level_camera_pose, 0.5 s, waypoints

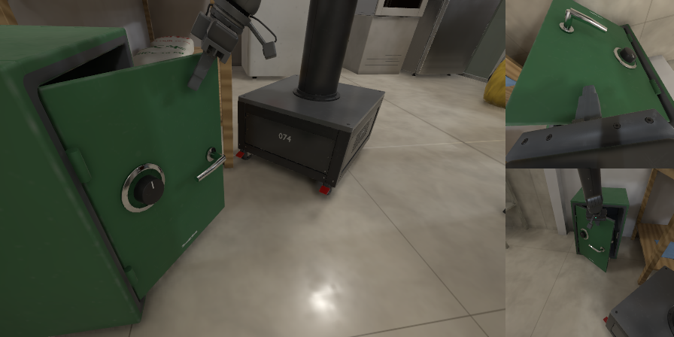R -112 132 484, -54 84 -2, 16 8 -98, 0. Camera 605, 2 57 82, 100 -3 0
R472533371446584498516508402000

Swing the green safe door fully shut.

R445533379436575482516490402000
